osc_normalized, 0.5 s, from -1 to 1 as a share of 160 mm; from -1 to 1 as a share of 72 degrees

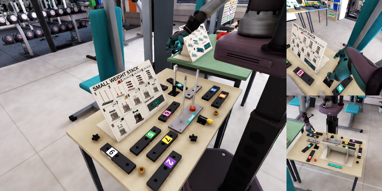R 463 29 297, -22 42 -88, 89 45 -1, 37, tips 15 11 124, 15 82 126, 6 44 74, -10 40 66, -21 39 60. Base. Camera -182 778 640, 66 -51 -56, -64 -77 -5

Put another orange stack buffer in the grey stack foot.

[0.510, 0.287, -0.568, 0.009, 0.007, -0.001, 0.23, 0.000, 0.000, 0.000, 0.000, 0.000, 0.000, 0.000, 0.000, 0.000, 0.000, 0.000, 0.000, 0.000, 0.000, 0.000, 0.000, 0.000, 0.000]
